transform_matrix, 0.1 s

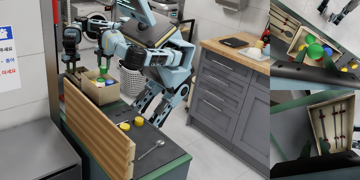R 505 -257 83, 0 0 -100, -100 0 0, 28. L 398 -26 190, -1 0 -100, -35 94 0, 54. Base. Camera 1186 1276 903, -54 -68 -49, -80 59 8
right matrix: 0.001 -1.000 0.002 0.505 -1.000 -0.001 0.001 -0.257 -0.001 -0.002 -1.000 0.083; gripper: 0.028
left matrix: -0.936 -0.351 -0.009 0.398 -0.351 0.936 -0.004 -0.026 0.010 -0.001 -1.000 0.190; gripper: 0.054
base: 0.000 0.000 0.000

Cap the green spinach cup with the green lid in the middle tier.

right matrix: 0.001 -1.000 0.002 0.505 -1.000 -0.001 0.002 -0.257 -0.002 -0.002 -1.000 0.083
left matrix: -0.963 -0.268 -0.009 0.399 -0.268 0.963 -0.004 -0.053 0.010 -0.001 -1.000 0.188; gripper: 0.044
